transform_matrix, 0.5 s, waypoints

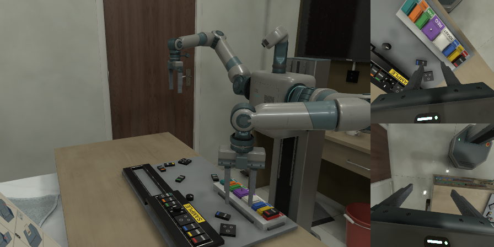R 384 -501 255, 0 0 -100, 0 100 0, 128. L 562 453 82, -1 0 -100, -83 55 1, 56. Base. Camera 1018 1086 545, -39 -88 -28, -92 40 1
right matrix: -1.000 0.000 -0.002 0.384 0.000 1.000 0.001 -0.501 0.002 0.001 -1.000 0.255; gripper: 0.128
left matrix: -0.554 -0.833 -0.008 0.562 -0.833 0.554 -0.002 0.453 0.007 0.005 -1.000 0.082; gripper: 0.056
base: 0.000 0.000 0.000

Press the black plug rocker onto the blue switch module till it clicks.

right matrix: -1.000 0.000 -0.001 0.383 0.000 1.000 0.002 -0.501 0.001 0.002 -1.000 0.255
left matrix: -0.770 -0.638 -0.004 0.597 -0.638 0.770 -0.006 0.427 0.007 -0.002 -1.000 0.052
